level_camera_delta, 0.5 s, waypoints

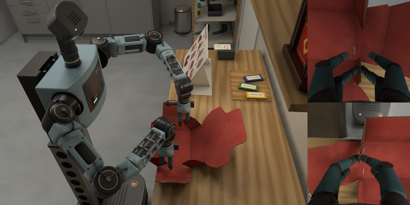R -15 967 696, 0 100 0, 10 0 100, 0, tips 19 -4 129, 19 10 129, -19 38 131, -19 -30 131. L 82 963 944, 0 100 0, 9 0 100, 44, tips 18 30 131, 19 -30 131, -19 -6 128, -19 8 129. Base. Camera 1033, -5 66 75, 100 8 0

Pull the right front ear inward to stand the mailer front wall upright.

R501500500500502500500t500516491i500489496m500501501r500500501 L501500500500500500501t500500500i500500500m500515491r500488495 B500500500
